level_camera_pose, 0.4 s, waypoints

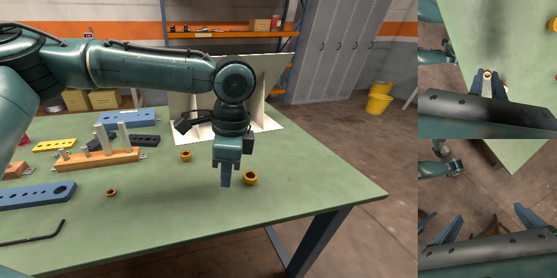R 442 148 169, 0 100 -1, 34 1 94, 110. L 37 279 277, 0 100 0, 16 0 99, 18. Base. Head 14 33. Camera 346, 0 55 84, 100 0 0
R610537292500600499534501594110 L509570319500600500516500599018 B500500500 E500500

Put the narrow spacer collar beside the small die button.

L494546323500600500512500599009
